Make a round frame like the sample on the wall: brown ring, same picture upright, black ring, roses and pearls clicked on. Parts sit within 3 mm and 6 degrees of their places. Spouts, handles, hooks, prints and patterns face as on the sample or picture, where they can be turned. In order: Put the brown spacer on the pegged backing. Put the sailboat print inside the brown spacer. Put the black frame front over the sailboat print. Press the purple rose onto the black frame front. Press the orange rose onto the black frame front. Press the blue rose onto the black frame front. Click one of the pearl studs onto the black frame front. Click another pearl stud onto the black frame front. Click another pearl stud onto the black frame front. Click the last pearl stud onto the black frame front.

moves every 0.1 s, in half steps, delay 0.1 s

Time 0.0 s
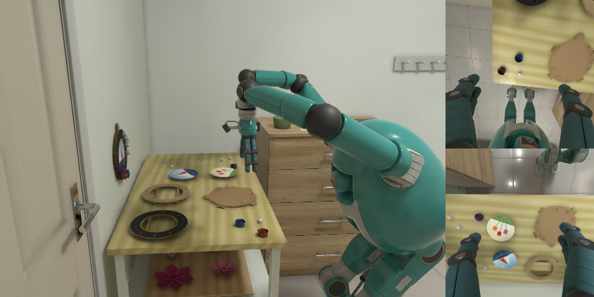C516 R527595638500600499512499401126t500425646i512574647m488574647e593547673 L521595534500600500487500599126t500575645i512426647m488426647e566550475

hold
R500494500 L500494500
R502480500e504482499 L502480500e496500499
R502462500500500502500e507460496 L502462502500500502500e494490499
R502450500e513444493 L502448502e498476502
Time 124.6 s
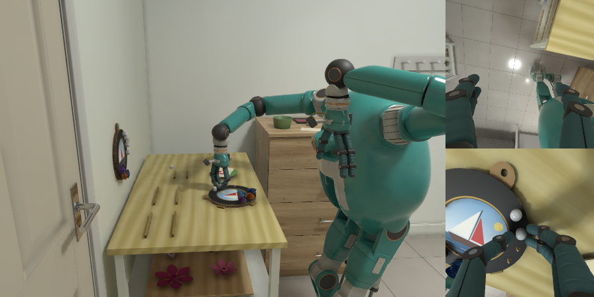C516 R500649608500600500439500579019t500481645i512519647m488516646e544572666 L574577473500600500479500598126t500575645i512426647m488426647e633533431

Rm500496500
Ri500499500m500496500
Ri500500501m500496500
Ri500500501m500499500
Rt500504499i500497499m500498499
Rt500506498i500496498m500497498
Ri500495498
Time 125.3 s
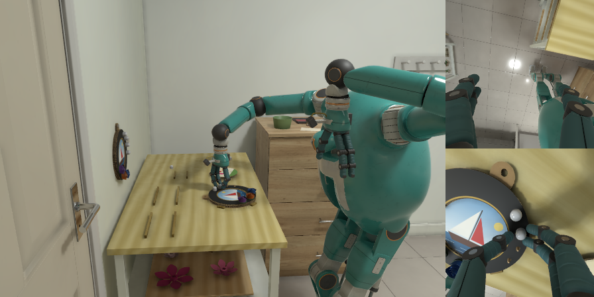C516 R500649608500600500439500579017t500481645i512519647m488512646e544572666 L574577473500600500479500598126t500575645i512426647m488426647e633533431

Rt500504499m500497499
R500502500t500505498i500494498m500496499
R500500500t500505498m500495499
R500498500t500506498i500493498
R500496500t500507498i500493498m500494498
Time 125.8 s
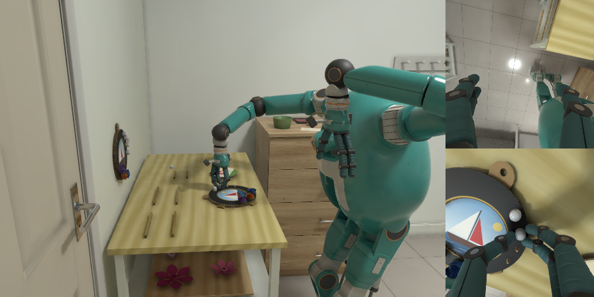C516 R500649608500600500439500580011t500485644i512517646m488510646e544572666 L574577473500600500479500598126t500575645i512426647m488426647e633533431

Rt500508498i500493498
Rt500508497i500493498m500494498
Rt500508497i500492498
Rt500508497i500491497
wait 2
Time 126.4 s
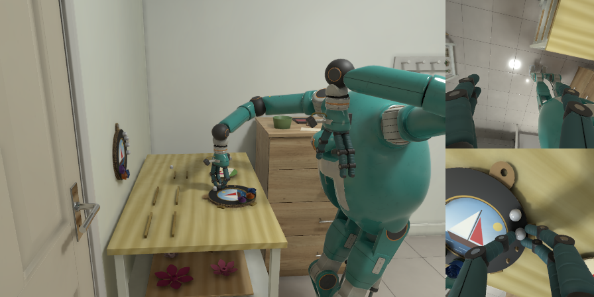C516 R500649608500600500439500580010t500486645i512517647m488509646e544572666 L574577473500600500479500598126t500575645i512426647m488426647e633533431

hold
hold
R500498500
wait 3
R499504502t500505499i500496499m500497499
R497508503t500501500i500500501m500499500
Rt500499500i500502500m500502500
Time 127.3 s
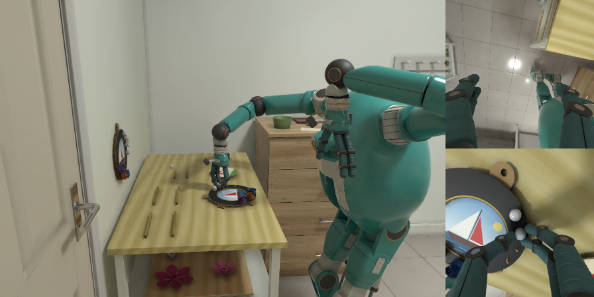C516 R500648608500600500439500580010t500485645i512516647m488509646e544572666 L574577473500600500479500598126t500575645i512426647m488426647e633533431

Rt500497500i500504500m500503500
Rt500496500i500505500m500504500
Rt500491500i500508500m500512500
Rt500486501i500508500m500514501
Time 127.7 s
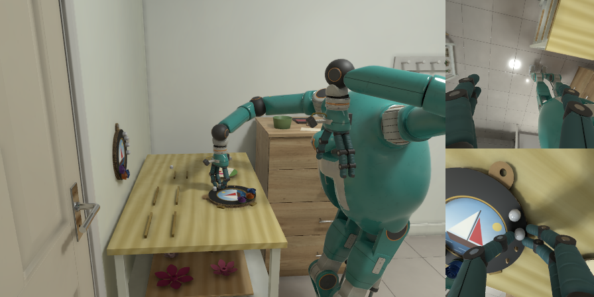C516 R499649609500600500439500580015t500483645i512519647m488512646e544572666 L574577473500600500479500598126t500575645i512426647m488426647e633533431

Rt500486501i500505500m500514501
Rt500488501m500507501
R502500500t500497500m500503500
R500488500t500503500
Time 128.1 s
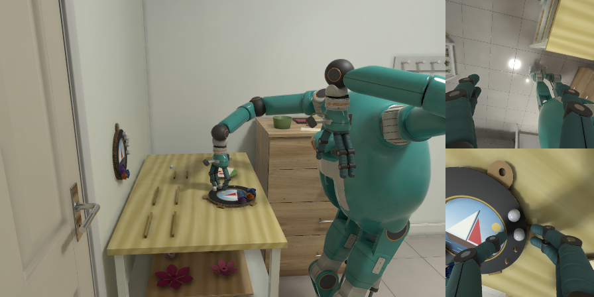C516 R499649609500600500439500580040t500469645i512526647m488526647e544572666 L574577473501600500479500598126t500575645i512426647m488426647e633533431

R500474502
R501454506t500503500
R502442516
R505448544
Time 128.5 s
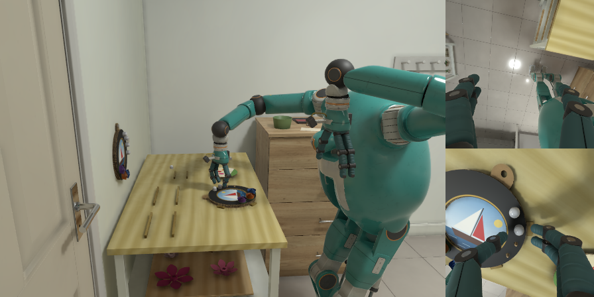C516 R500644609500600500439500580038t500472645i512526647m488526647e545570667 L574577473500600500479500598126t500575645i512426647m488426647e633533431

R511466576
R515484597
R516496610e555470562
R515506614e559470559
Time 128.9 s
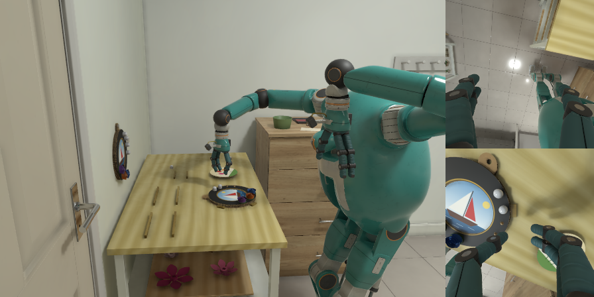C516 R501636624500600500439500580037t500472645i512526647m488526647e552563678 L574577473500600500479500598126t500575645i512426647m488426647e633533431

R515508616e559472553
R515510616e557476545
R513506616e556474539
R515508616e552474532
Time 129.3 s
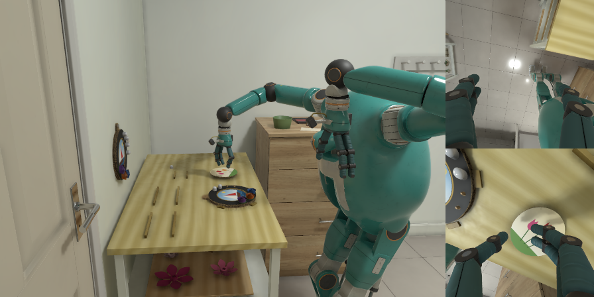C516 R504637649500600500439500580037t500472645i512526647m488526647e564557689 L574577473500600500479500598126t500575645i512426647m488426647e633533431

R516510618
R513506616
R516510618500500500500
R515508616
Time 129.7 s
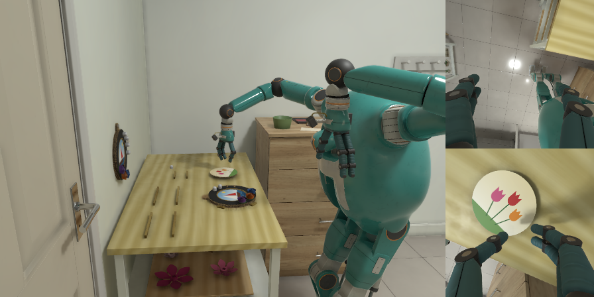C516 R508639674500600500439500579037t500472645i512526647m488526647e574553695 L574577473500600500479500598126t500575645i512426647m488426647e633533431

R515508616
R515508614
R514508612
R512508596
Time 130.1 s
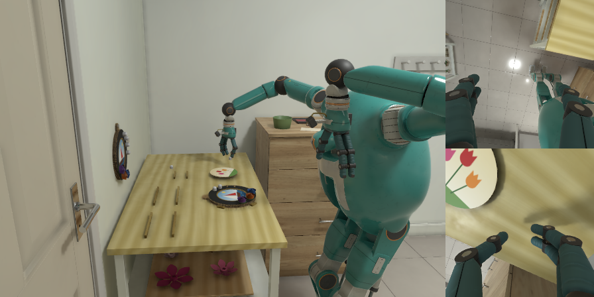C516 R511641699500600500439500580037t500472645i512526647m488526647e580551697 L574577473500600500479500598126t500575645i512426647m488426647e633533431

R509506576
R506504554
R505502536
R503500518
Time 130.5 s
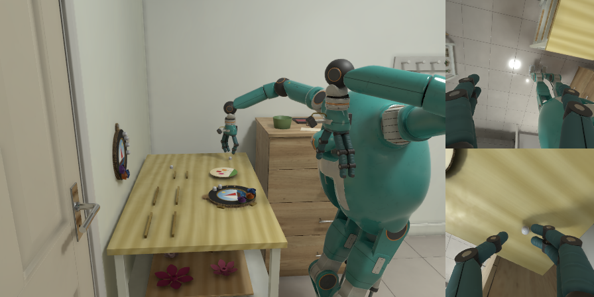C516 R514642716500600500439500580037t500472645i512526647m488526647e580554698 L574577473500600500479500598126t500575645i512426647m488426647e633533431

hold
hold
hold
hold
R500514500t500505500i500494500m500495500
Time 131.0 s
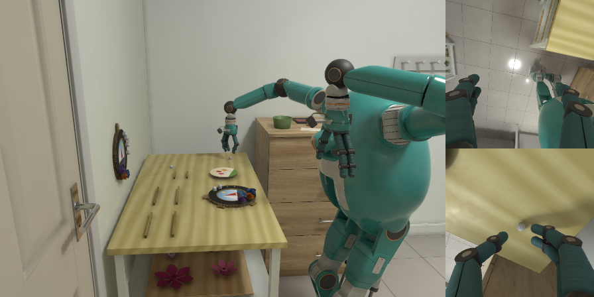C516 R514642719500600500439500580037t500472645i512526647m488526647e580554698 L574577473500600500479500598126t500575645i512426647m488426647e633533431

R500528502
R502540501t500505500m500495500
R502538501t500502500m500498500
R500532502t500505499i500495499m500496499
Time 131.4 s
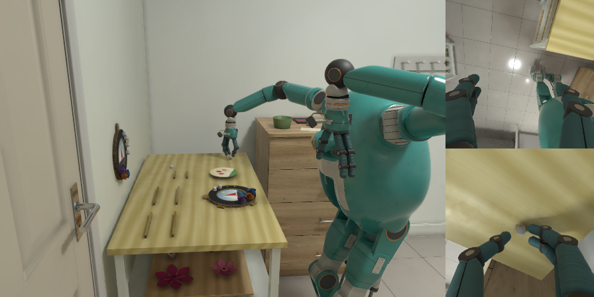C516 R514648719500600500439500580027t500477645i512521647m488522647e579557698 L574577473500600500479500598126t500575645i512426647m488426647e633533431

R500526502t500502500i500498500m500498500
Rt500501500i500501500m500499500
R500504500i500502500
hold
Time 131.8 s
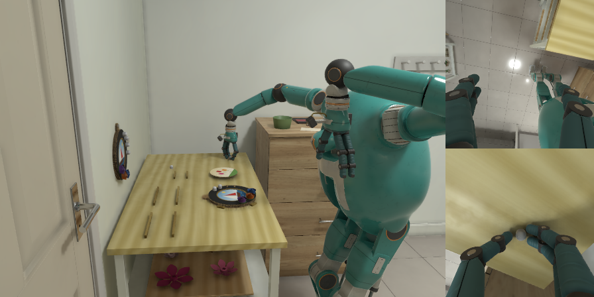C516 R514653719500600500439500580023t500479645i512519646m488519646e578560697 L574577473500600500479500598126t500575645i512426647m488426647e633533431

hold
Rt500504500i500495500m500495500
Ri500495500
Rt500504500
Rt500504500i500495500m500495500
Rt500504500i500495500m500495500
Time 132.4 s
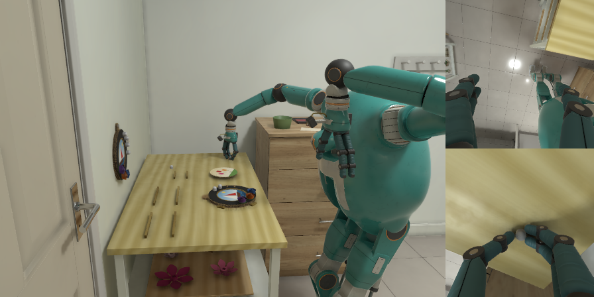C516 R514653719500600500439500580015t500483645i512516646m488515646e578560697 L574577473500600500479500598126t500575645i512426647m488426647e633533431

Rt500504500i500495500m500495500
Rt500499500i500495500m500499500
Rt500503499i500498499m500498499
Rt500507497i500496498m500495498
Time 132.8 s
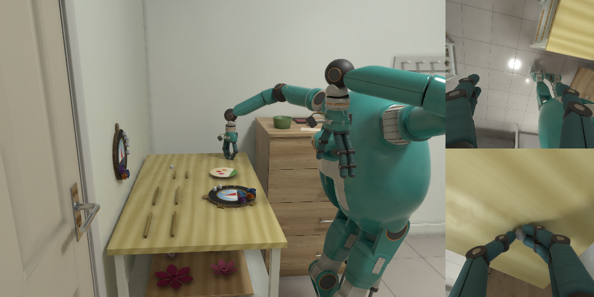C516 R514652719500600500439500580010t500485646i512512647m488513647e578560697 L574577473500600500479500598126t500575645i512426647m488426647e633533431

Rt500512495i500494497m500492497
Ri500493497
Rm500492497
Ri500492497
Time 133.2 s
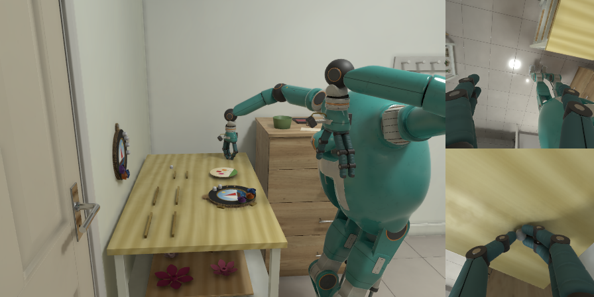C516 R514653719500600500439500580008t500487645i512511646m488512647e578560697 L574577473500600500479500598126t500575645i512426647m488426647e633533431

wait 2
R500488500
R500472498
R500454494
R500444484500502500500
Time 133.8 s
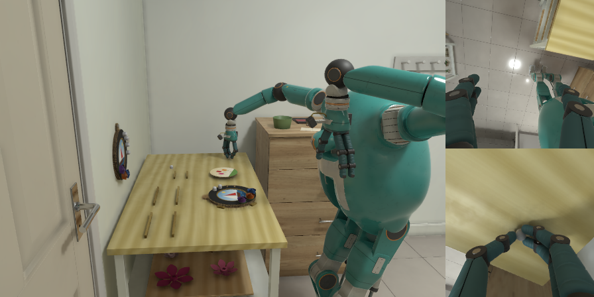C516 R514650719500600500439500580007t500487645i512511646m488512647e578558698 L574577473500600500479500598126t500575645i512426647m488426647e633533431

R499446457500506500500
R496460427500510500500
R494476403500512498500
R492488388500512498500e495482495
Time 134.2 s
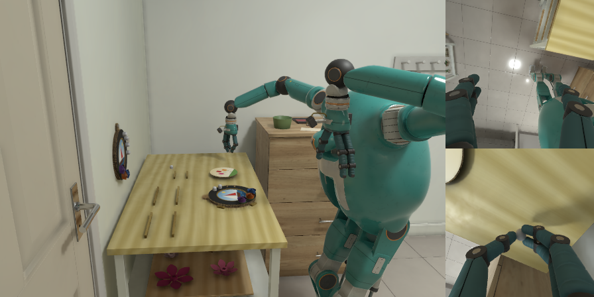C516 R514639710500600501443499582007t500487645i512511646m488512647e582550698 L574577473500600500479500598126t500575645i512426647m488426647e633533431

R492496382498512500500
R494500380498514500500
R494500380500514500500
R492502380500514500500
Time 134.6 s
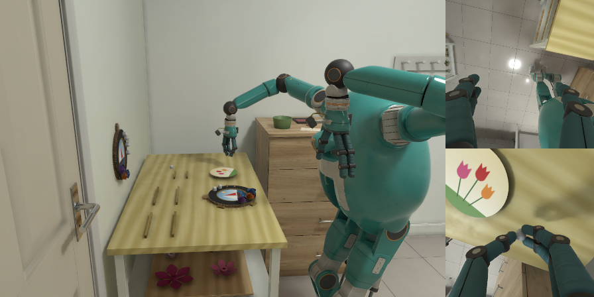C516 R512637685500600500450500587007t500487645i512511646m488512647e580548697 L574577473500600500479500598126t500575645i512426647m488426647e633533431

R490500381498514499500
R491500378498514499500
R492500380500514500500
R492500382500514500500e443528465
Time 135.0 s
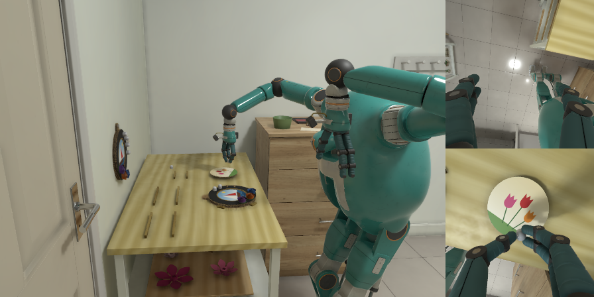C516 R510638659500600500459500591007t500487645i512511646m488512647e572554694 L574577473500600500479500598126t500575645i512426647m488426647e633533431

R492502380500514500500e440528458
R492502382500514500500e438530452
R493504386500514500500
R493506394500512500500
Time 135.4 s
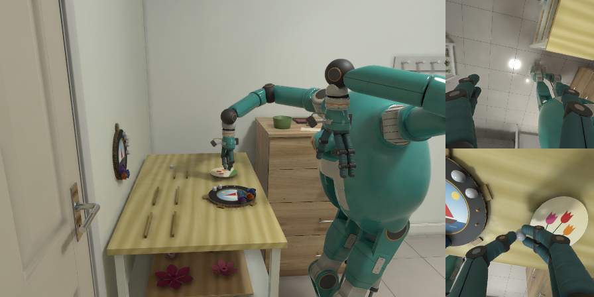C516 R509638633500600500469500595007t500487645i512511646m488512647e559560685 L574577473500600500479500598126t500575645i512426647m488426647e633533431

R493516409498510500500
R494528429498508500500
R496532460500506500500
R498528486
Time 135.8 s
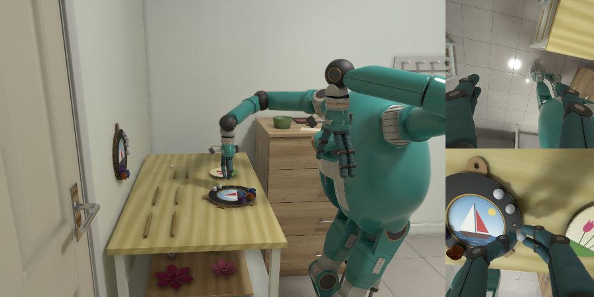C516 R507641613500600500477500597007t500487645i512511646m488512647e549567674 L574577473500600500479500598126t500575645i512426647m488426647e633533431

R501518498
hold
hold
hold
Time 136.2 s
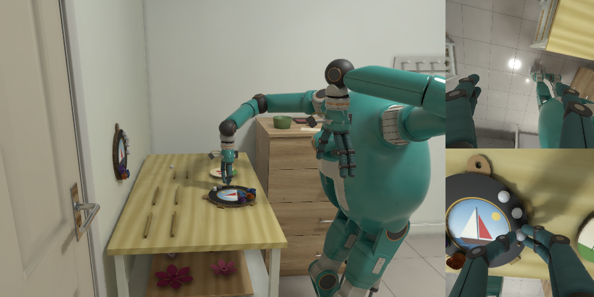C516 R507645611500600500478500598007t500487645i512511646m488512647e548570672 L574577473500600500479500598126t500575645i512426647m488426647e633533431

hold
R499508502t500509497m500491496
R497514503
R497516503
R498514500
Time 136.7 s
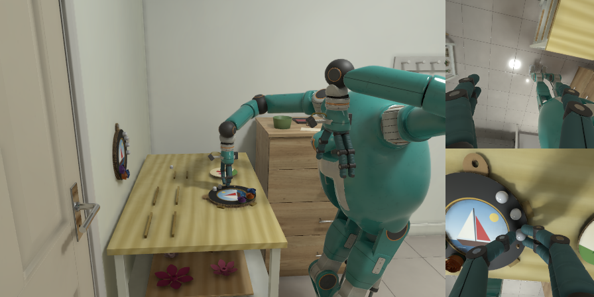C516 R507647612500600500478500598007t500486645i512511646m488511646e548571672 L574577473500600500479500598126t500575645i512426647m488426647e633533431

R500508500
hold
hold
R500504500t500505498i500497499m500496499
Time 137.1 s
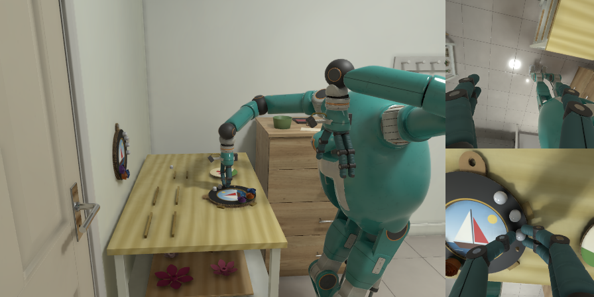C516 R507648612500600500478500598007t500486645i512510646m488511646e548572672 L574577473500600500479500598126t500575645i512426647m488426647e633533431

R500508500t500501500i500499500m500499500
R500508500t500498500i500502500m500501500
Rt500497500i500503500m500503500
Rt500496500i500504500m500504500
Rt500493500i500508500m500507500
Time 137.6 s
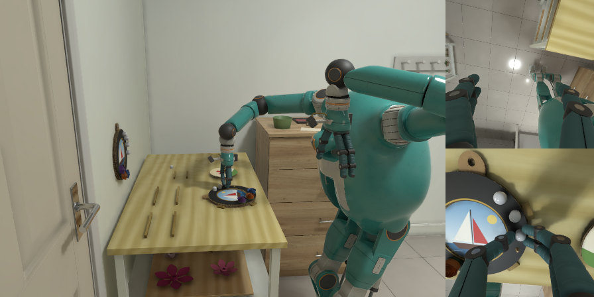C516 R507649612500600500478500598010t500485645i512512646m488513646e548572672 L574577473500600500479500598126t500575645i512426647m488426647e633533431

R502498500t500492500i500509500m500508500
R502490500t500492501i500509501m500508501
R500484500i500504501m500504501
R500482500t500501500i500500501m500500501
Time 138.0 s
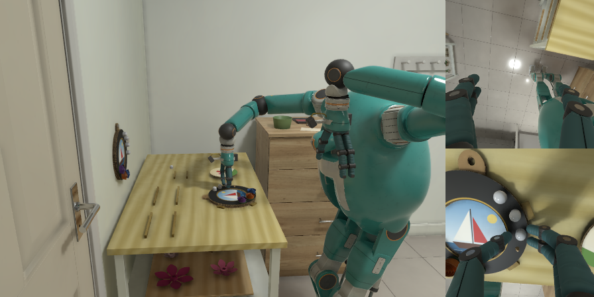C516 R507648612500600500478500598026t500477645i512520646m488520646e548572672 L573577473501600500479500598126t500575645i512426647m488426647e633533431

R500488500t500503500i500498500m500499500
hold
hold
Rm500499500
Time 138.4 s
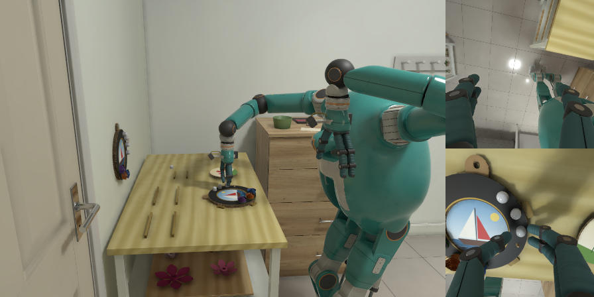C516 R507646611500600500478500597024t500479645i512520647m488521647e548570672 L574577473500600500479500598126t500575645i512426647m488426647e633533431

Rt500504500i500495500m500495500
hold
Rt500504500i500495500m500495500
Rt500504500i500494500m500495500
Rt500504500i500494500m500495500
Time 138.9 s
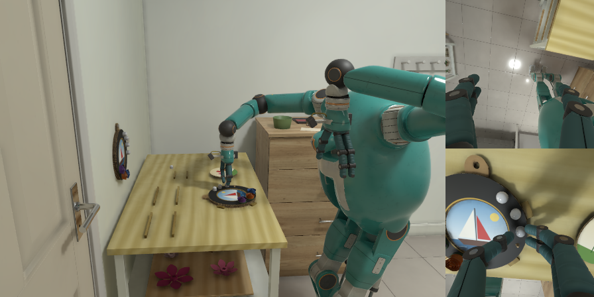C516 R507646612500600500478500598016t500483645i512516647m488516647e548570672 L574577473500600500479500598126t500575645i512426647m488426647e633533431

Rt500504500i500494500m500494500
Rt500504500i500494500m500494500
Rt500504501i500494500m500494500
Rt500504500m500494499
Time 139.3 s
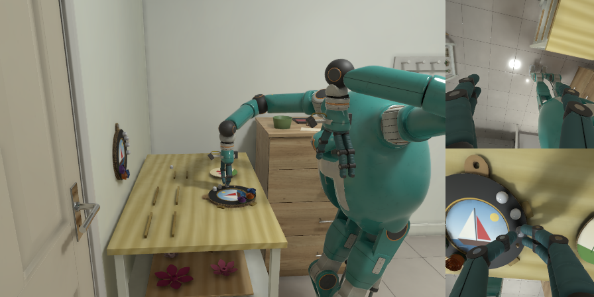C516 R507646612500600500478500598005t500487645i512509647m488510647e548570672 L574577473500600500479500598126t500575645i512426647m488426647e633533431

Rt500505500i500499500m500498500
Rt500504498i500496498m500496498
Rt500507497i500493497m500494497
Rt500507496m500493496
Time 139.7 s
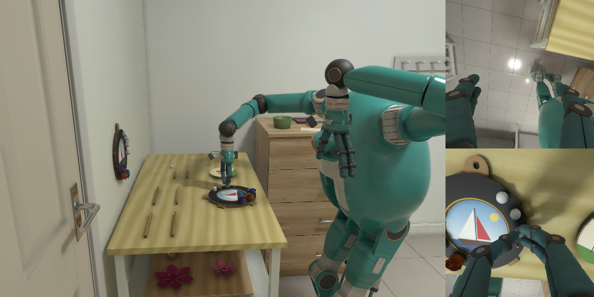C516 R507646612500600500478500598000t500490646i512507648m488508648e548570672 L574577473500600500479500598126t500575645i512426647m488426647e633533431

R500504500i500493497m500493497
R500506500
R500506500
R500510500t500507497i500492497m500492497
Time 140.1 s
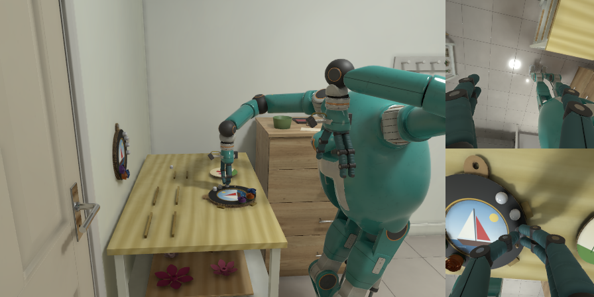C516 R507646612500600500478500598000t500491645i512507647m488508647e548570672 L574577473500600500479500598126t500575645i512426647m488426647e633533431

R500518500t500508496i500492496m500491496
R500524500t500509496i500491496m500490496
R502530500e497508497
R502534500
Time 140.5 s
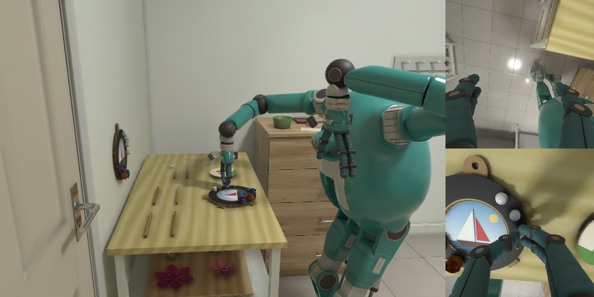C516 R507646612500600500478500598000t500492644i512506647m488509647e548571672 L574577473500600500479500598126t500575645i512426647m488426647e633533431

R500534500t500506498i500492497m500491497
R500534502t500504499i500494497m500493497
Rt500503500i500495498m500493498
hold
R500532502
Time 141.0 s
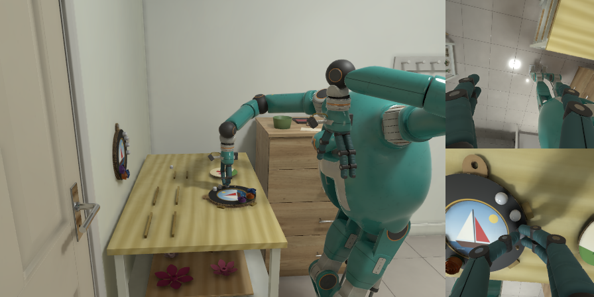C516 R507647611499600500478500598000t500492644i512507646m488509646e548571672 L574577473500600500479500598126t500575645i512426647m488426647e633533431

R500524502
R500514502
R500504502
R500496502
R500496502
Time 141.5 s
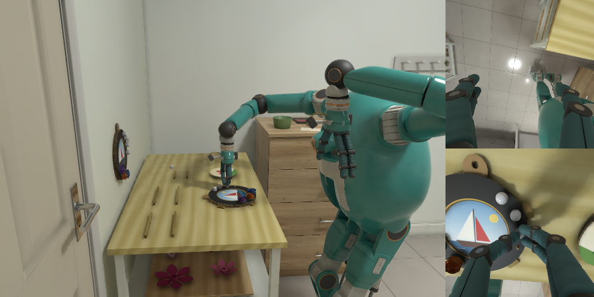C516 R507647611500600500478500597000t500491644i512507647m488509647e547570672 L574577473501600500479500598126t500575645i512426647m488426647e633533431

hold
hold
hold
hold
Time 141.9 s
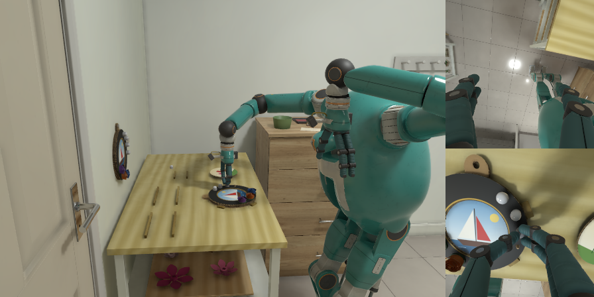C516 R507646612500600500478500597000t500491645i512507647m488509647e548570672 L574577473500600500479500598126t500575645i512426647m488426647e633533431

Rt500503499i500496498m500495498
Rt500501499i500499499m500498499
Rt500499500i500501500m500501500
Rt500498500i500502500m500502500
Rt500496500i500504500m500504500
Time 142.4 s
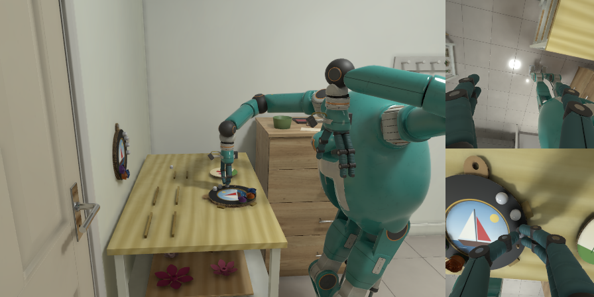C516 R507646612500600500478500598001t500490645i512507647m488509647e548570672 L574577473500600500479500598126t500575645i512426647m488426647e633533431

Rt500495500i500505500m500505500
Rt500492501i500511500m500508500
Ri500509500
Ri500506499m500504499
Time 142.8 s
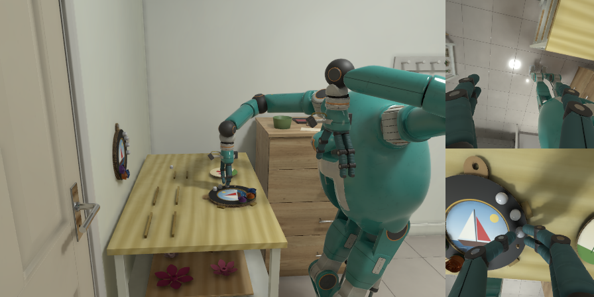C516 R507646612500600500478500598014t500484645i512515647m488516647e548570672 L574577473500600500479500598126t500575645i512426647m488426647e633533431

Rt500498500
hold
R500508500
R500514500
R500516500
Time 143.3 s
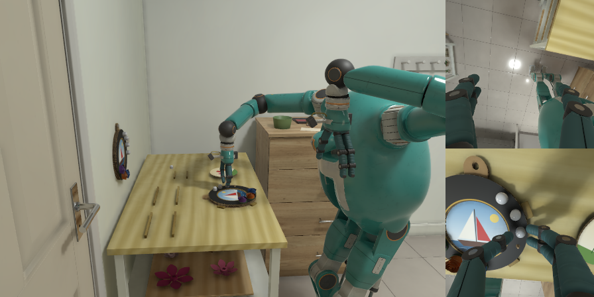C516 R507646612500600500478500598020t500481645i512519646m488518646e548570672 L574577473500600500479500598126t500575645i512426647m488426647e633533431

R500514500
hold
hold
hold
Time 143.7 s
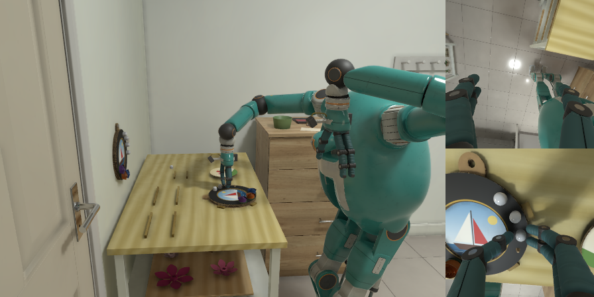C516 R507649612500600500478500598020t500481645i512519646m488518646e548571672 L574577473500600500479500598126t500575645i512426647m488426647e633533431

Rt500504500i500496500m500495500
hold
Rt500504500i500496500m500501500
Rt500504500i500495500m500501499
Rt500499500m500501500
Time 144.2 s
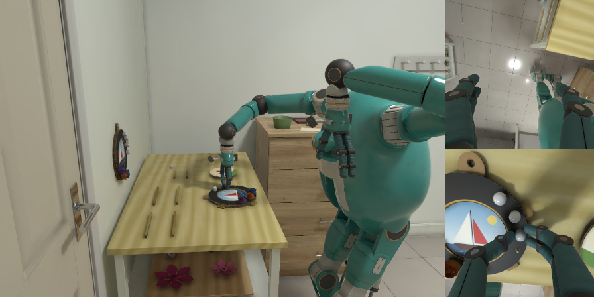C516 R507649612500600500478500598014t500484645i512515646m488517647e548571672 L574577473500600500479500598126t500575645i512426647m488426647e633533431

R500504500i500495500
Ri500495500
Ri500495500
Ri500495500
Rt500502499i500498499m500497499
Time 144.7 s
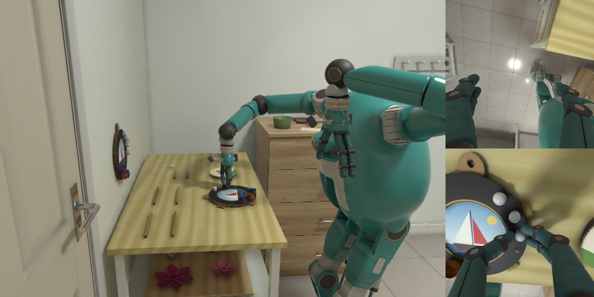C516 R507649612500600500478500598014t500483645i512510647m488518647e548571672 L574577473500600500479500598126t500575645i512426647m488426647e633533431

Rt500507498i500496498m500494498
Rt500510496i500493497m500492497
Rt500509497i500493497m500493498
Rt500509497i500492497
R502500500t500508497
R502498500i500492497
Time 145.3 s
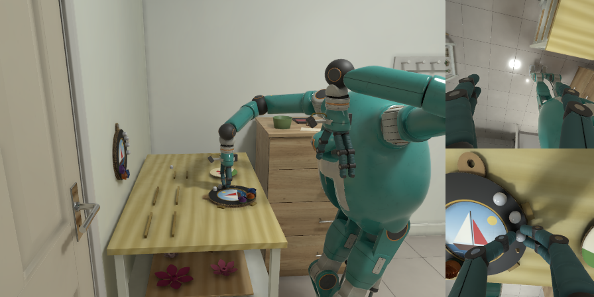C516 R507649612500600500478500598007t500486644i512509646m488513645e548572672 L574577473500600500479500598126t500575645i512426647m488426647e633533431

R500496500t500508497m500495498
hold
hold
hold
R499504502t500506498i500494498m500496499
